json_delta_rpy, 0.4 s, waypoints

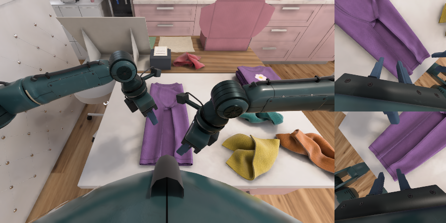R 320 -51 888, 0 35 -94, 88 -45 -16, 34. L 429 55 890, 1 -26 -97, -84 -53 13, 36. Base. Head 0 49. Camera 108 0 1289, 66 0 -75, 0 -100 0

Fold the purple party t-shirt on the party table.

{"right": {"position": {"x": -2.1, "y": 2.2, "z": -10.4}, "rotation": {"roll": -0.8, "pitch": -8.4, "yaw": 22.1}}, "left": {"position": {"x": -90.6, "y": -3.0, "z": -15.3}, "rotation": {"roll": -4.0, "pitch": -8.7, "yaw": -25.4}}, "base": {"forward": 0.0, "left": 0.2, "turn_left": 0.0}}
